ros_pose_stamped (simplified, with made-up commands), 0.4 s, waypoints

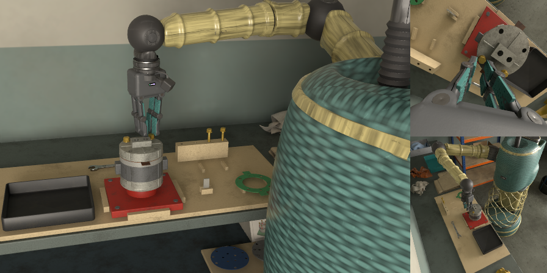R 675 -49 182, 0 0 -100, 18 98 0, 19. Base. Camera -247 658 642, 66 -65 -38, -69 -72 3
pose: {position: {x: 0.6751, y: -0.0486, z: 0.1819}, orientation: {x: 0.092, y: 0.996, z: 0.000, w: 0.002}}
gripper: {position: 0.0187}
base: {forward: 0.0000, left: 0.0000, turn_left: 0.000}

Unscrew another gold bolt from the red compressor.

pose: {position: {x: 0.6649, y: -0.0626, z: 0.1810}, orientation: {x: 0.484, y: 0.875, z: 0.002, w: 0.001}}
base: {forward: 0.0001, left: 0.0000, turn_left: 0.000}
